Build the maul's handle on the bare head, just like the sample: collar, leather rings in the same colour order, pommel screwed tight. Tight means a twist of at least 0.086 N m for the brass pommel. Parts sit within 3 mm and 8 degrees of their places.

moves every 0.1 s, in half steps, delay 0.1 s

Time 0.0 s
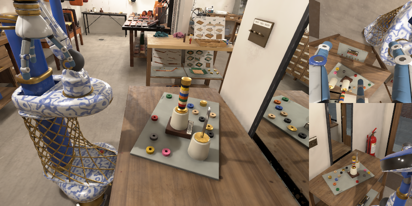C533 R412560385500600499513501599142t500418647i571541647m429541647e369506454

hold
R500494500
R500482500e500482500
R500466500e500464500
R500454500e500456500
R500450500e501458499
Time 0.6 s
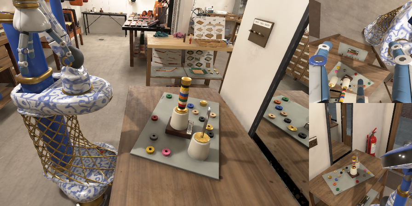C533 R412553385500600499513501599142t500418647i571541647m429541647e369500454

R500452500e501458499
R500458500e500458500
R500458500e500458500
R500466500e500458500
R500480500e499468501
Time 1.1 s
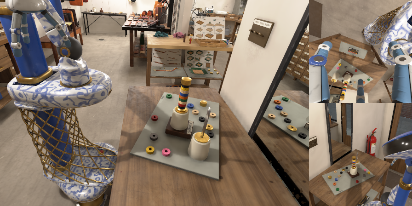C533 R412541385500600499513501599142t500418647i571541647m429541647e369488454

hold
hold
hold
hold
hold
B501497501
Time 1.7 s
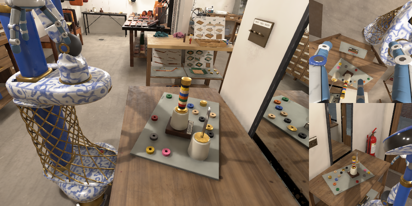C533 R412541385500600499513501599142t500418647i571541647m429541647e369487454

B504490503
B509479506
B514469509
B517460511
B520453513
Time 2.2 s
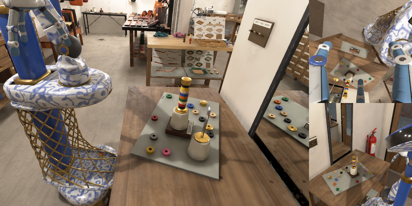C533 R418541372500600499510501599142t500418647i571541647m429541647e373487440

B524447516
B526442517
B527439517
B527439518
B526441517
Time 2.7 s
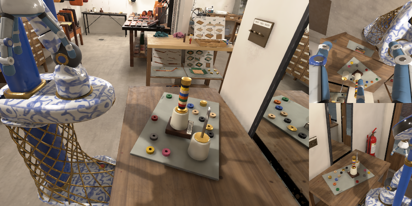C533 R432541345500600499505501600142t500418647i571541647m429541647e385487407

R503500500 B524445516
B522449515
B519456512
B516465510
B511475508
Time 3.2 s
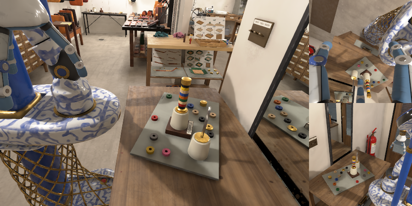C533 R449541318500600500499500600142t500418647i571541647m429541647e397486380

B506484505
hold
hold
hold
hold
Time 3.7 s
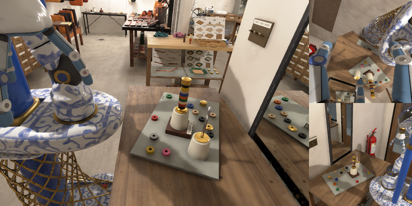C533 R451541315500600499498501600142t500418647i571541647m429541647e398486376

hold
hold
hold
hold
hold
hold
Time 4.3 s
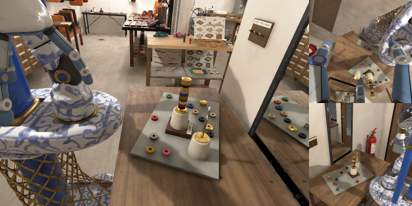C533 R451541314500600499498501600142t500418647i571541647m429541647e398486376

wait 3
R528506504500498500500t500501500i499500500m501500500
R556512508501496499500t500507500i494497500m506497500
R584518515503494500500t500512500i490494500m510494500
R601522525500490500500t500511500i491494500m509494500
R607524532499488499500t500509499i491495499m509495499
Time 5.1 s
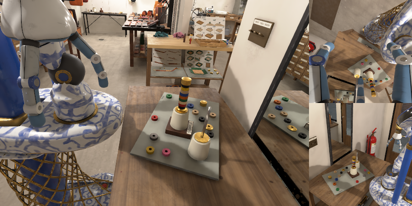C533 R465544317499600501494499600129t500428647i563536647m437536647e410483374

R610526538499488499500t500506500i491495500m509495500
R610528541501486499500t500505500i490495500m510495500
R608530545501484499500t500505500i490494500m510494500
R605530550500484497500t500507500i490494500m510494500
R602530553499484496500t500508500i490494500m510494500
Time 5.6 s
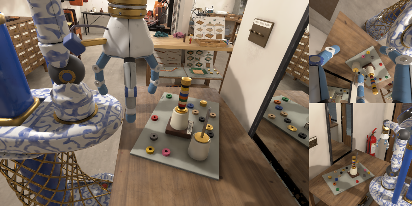C533 R494551328499600500481499598100t500438647i548528647m452528647e435480381

R602532556500484497500t500508500i490494498m510494498
R599534559500482497500t500508500i490494494m510494494
R597536563500482497500t500508500i490494490m510494490
R590538567500482497500t500508500i494497493m506497493
R590540570501482499500t500511495i496498494m504498494
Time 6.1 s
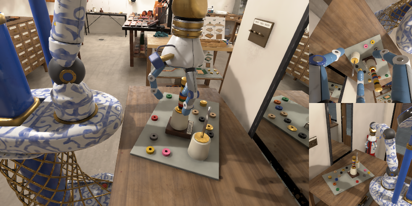C533 R523562346499600500464500593064t500452647i531518638m469518638e457485391

R589542571501480499500t500512491i497498495m503498495
R584546575500480497500t500511488
R578548577500482497500t500509495i496497498m504497498e555532534
R574550579500482497500t500510499i487493493m513493493e554536535
R574554579500482497500t500498502i500501500m500501500
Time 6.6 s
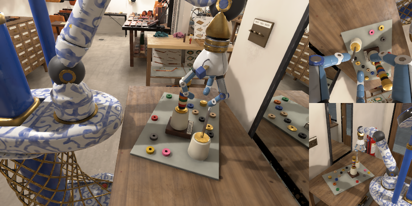C533 R545575366499600499448500585042t500469637i525514632m475514632e474494400

R567558580501482499500t500498496i504502501m496502501
R563564581501484499500t500497496
R558572579503484497500
R552578575502484496500
R543586569500486497500e541552533
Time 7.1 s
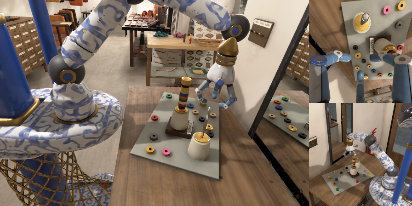C533 R560591386499600500436499577049t500467633i528516633m472516633e487506407

R535592563501488499500e540554532
R526596549501490499500e534552523
R517594533500490497500e530546516
R510576518e522536510
R505554509501496499500
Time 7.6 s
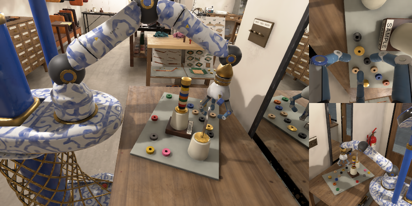C533 R568616399499600499429500570049t500467633i528516633m472516633e496519414

R501530501501498499500
hold
hold
hold
hold
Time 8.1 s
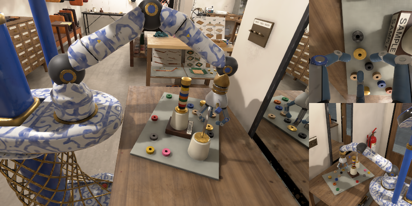C533 R568621400500600500428500569049t500467633i528516633m472516633e497521413

R501514499
R501528499
R502538496
R500538497
R501532499
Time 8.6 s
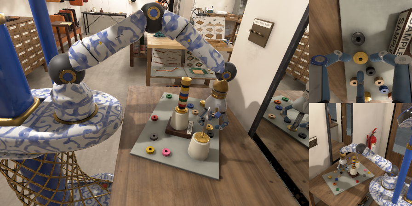C533 R568629399499600500428499569049t500467633i528516633m472516633e499525413

R500522500
R499512499
hold
hold
R500504500500500500500
Rt500503500i497499500m503499500
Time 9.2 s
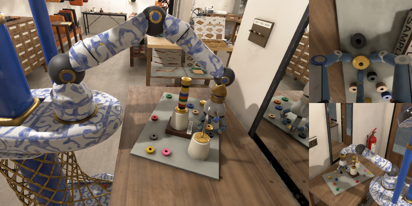C533 R569631399500600500428500569049t500467633i528516633m472516633e500526413

Rt500505500i495498500m505498500
hold
Ri496497500m505497500
Rt500503500i496497500m504497500
Rt500506500i498499500m504497500
Ri501500500m505498500
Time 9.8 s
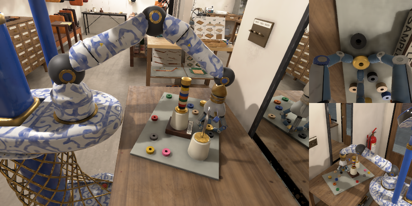C533 R569631399500600500428500569038t500473633i524514633m477513633e500526413

Rt500499500i499500500m501500500
Rt500503498i491495496m508496496
Rt500509494i484491490m514491490
R499500499t500514492i480489486m519489486
R499492499i481490488m518490487
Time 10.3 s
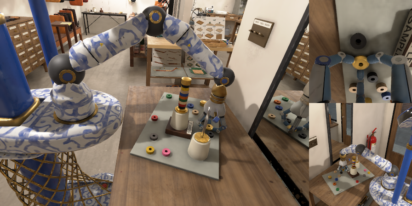C533 R569632399500600500428500569033t500475632i522512632m480512632e500526413

R499484499i481490488
R500478500m517489488
R500480500
R500486500
R500494500
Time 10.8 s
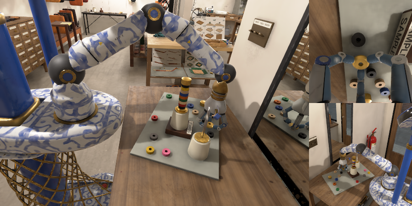C533 R568627399500600500428500569033t500475632i523512632m480512632e499524413

hold
hold
R499472499e491488505
R497440494e481472503
R491412487500502500500e472454496
R486394475500504500500e465446488
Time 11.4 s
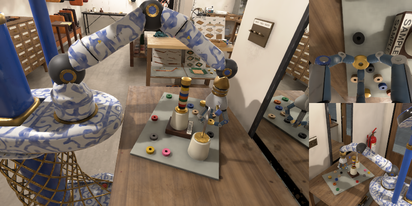C533 R568616397500600500428500570033t500475632i523512632m480512632e495518413

R481386464500504500500i480492488m516488488e461442481
R474384456500504503500e460444477
R471388448500504503500e462448473
R468392440499506501500e462454470
R464398433e460458468
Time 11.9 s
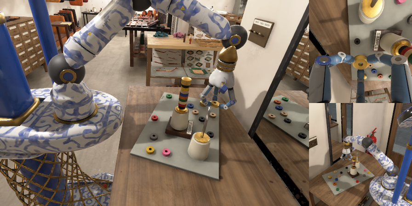C533 R562588387501600500431500572033t500475632i523512632m480512632e484503406

R461404427501504501500e463462466
R456422421501504501500
R454442417500504503500
R462470432
R473494449
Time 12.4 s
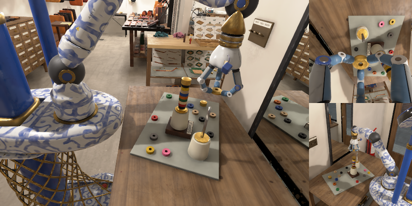C533 R551568367501600501434500575033t500475632i523512632m480512632e476494397

R486502472
Ri480493488m516487488
R499500499
hold
hold
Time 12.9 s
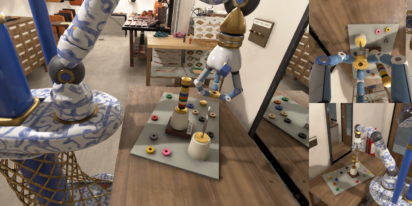C533 R548568362500600500434500575033t500475632i522512632m479512632e475494396

hold
R500520500
R497542500
R497550500499502499500
R500546500e509508510
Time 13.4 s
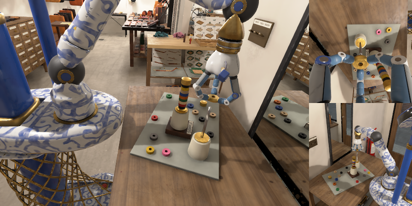C533 R548574362500600500434500575033t500475632i522513632m479511632e476494396

R500540500500500500500e512510511
R500536500
R500540500
R499548501
R500558500
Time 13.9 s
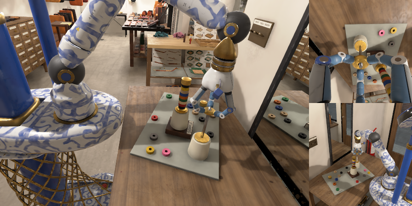C533 R548587362500600500434500575033t500475632i521513632m479511632e480497397

R500564500
R500554500
R500538500e509506489
R499520499t500514491i482491489
hold
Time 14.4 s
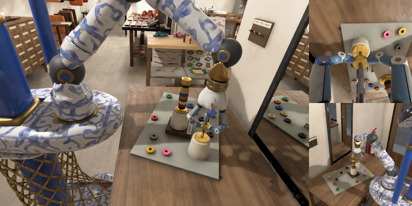C533 R548600362500600500434500575033t500475632i521513632m479511632e484500396

hold
hold
R500500500t500511493i485492491m515490489
Rt500507500i490495499m510493498
Rt500487513i508505514m492504513
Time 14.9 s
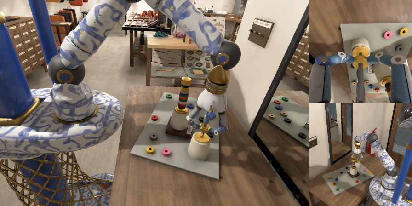C533 R548600362500600500434500575032t500476634i521512634m479510634e484500396

Rt500459517i534520517m465521517
Rt500450512i548527511m452530511
Rt500458501i537521502m463523502
hold
Rt500491497i509505497m491505497
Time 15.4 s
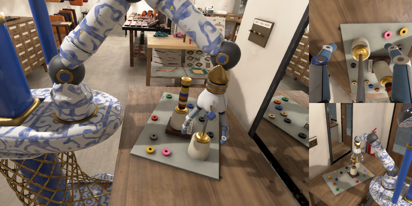C533 R548600362500600500434500575140t500420647i567539648m433538648e484500396

Rt500497499
R500494500t500504500i500500499m501500499
R500470500t500511500i493496500m508496500
R503444503t500513500i490494500m510494500
R516428512t500510500i490494500m509494500
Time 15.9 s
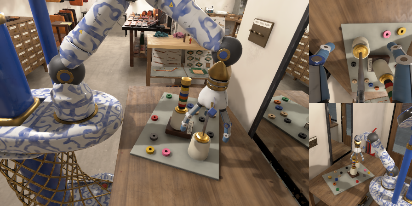C533 R548594362500600500434500575128t500429647i563537647m438536647e481498396

R537426529t500507500i491495500m509495500
R558452558i491495500m509495500
R571486584t500504500i491494500m509495500e535536533
R564512601t500506500i491494500m509495500e538540541
R548526610t500507500i490494500m509495500e526536544
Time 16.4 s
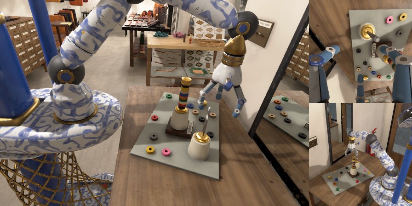C533 R562584379500600500434500576101t500438647i549528647m451528647e486503402

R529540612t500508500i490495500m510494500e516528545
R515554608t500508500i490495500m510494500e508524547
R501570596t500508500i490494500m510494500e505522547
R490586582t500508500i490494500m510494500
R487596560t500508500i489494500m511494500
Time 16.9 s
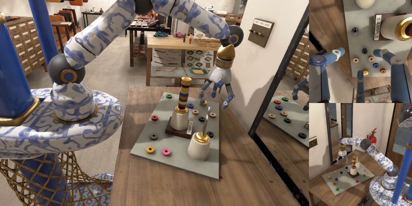C533 R565604408500600500434500575067t500452647i533519647m467519647e489511414

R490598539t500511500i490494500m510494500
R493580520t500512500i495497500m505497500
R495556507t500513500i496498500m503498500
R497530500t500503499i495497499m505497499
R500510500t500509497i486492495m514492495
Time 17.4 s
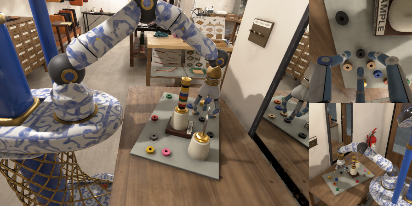C533 R564620412500600500434500575042t500466647i523514647m476513647e493517418

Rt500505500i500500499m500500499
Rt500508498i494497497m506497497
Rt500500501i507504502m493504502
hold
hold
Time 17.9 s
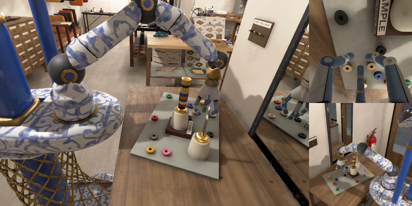C533 R564620412500600500434500575037t500472646i522513646m478513646e493517418

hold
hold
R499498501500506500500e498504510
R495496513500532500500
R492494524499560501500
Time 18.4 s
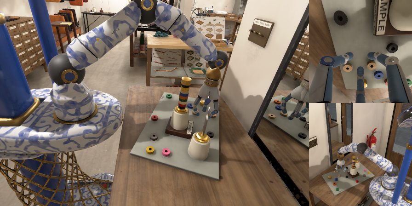C533 R563619414500600500448500585041t500471646i525514646m475514646e492518420

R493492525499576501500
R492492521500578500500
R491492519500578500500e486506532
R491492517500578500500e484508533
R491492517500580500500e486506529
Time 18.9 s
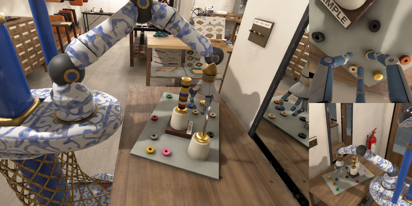C533 R561617419501600500519500598041t500471646i525514646m475514646e488519428

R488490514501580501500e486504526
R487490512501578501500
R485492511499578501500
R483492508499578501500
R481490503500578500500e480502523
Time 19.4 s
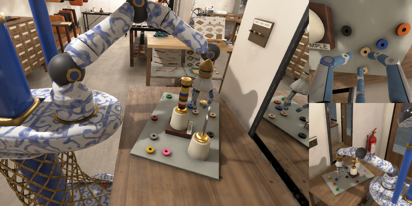C533 R557615422500600499576500565041t500471646i525514646m475514646e483519434

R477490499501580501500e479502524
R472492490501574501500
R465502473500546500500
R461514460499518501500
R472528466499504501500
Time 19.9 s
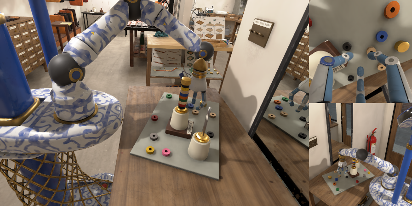C533 R549615417500600500598500520041t500471646i525514646m475514646e478517437

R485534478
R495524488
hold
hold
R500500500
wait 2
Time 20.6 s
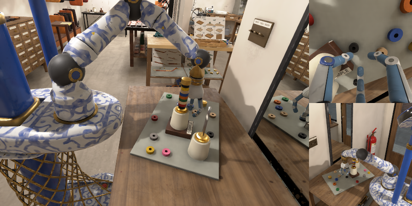C533 R547620414500600500598500519041t500471646i525514646m475514646e480518437

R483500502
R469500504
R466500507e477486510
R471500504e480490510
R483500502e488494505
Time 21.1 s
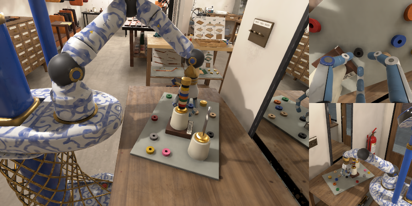C533 R540620415500600500598500519041t500471646i525514646m475514646e475515439

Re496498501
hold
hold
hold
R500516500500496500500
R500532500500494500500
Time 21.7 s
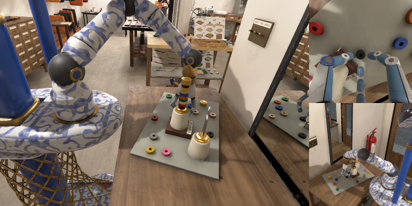C533 R540621415500600500598500521041t500471646i525514646m475514646e475515439

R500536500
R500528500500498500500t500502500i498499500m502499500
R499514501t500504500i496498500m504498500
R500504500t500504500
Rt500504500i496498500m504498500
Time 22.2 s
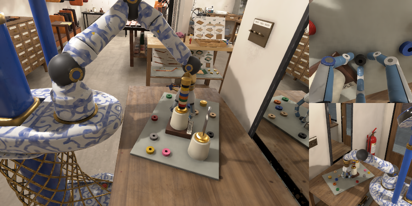C533 R540627415500600500597500523035t500475646i522513646m477513647e478518439

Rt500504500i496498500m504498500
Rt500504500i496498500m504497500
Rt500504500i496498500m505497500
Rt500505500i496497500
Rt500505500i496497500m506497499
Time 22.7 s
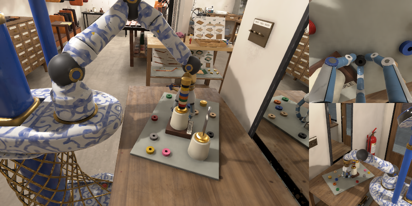C533 R540627415500600499597500523026t500480647i517510647m479512647e478518439

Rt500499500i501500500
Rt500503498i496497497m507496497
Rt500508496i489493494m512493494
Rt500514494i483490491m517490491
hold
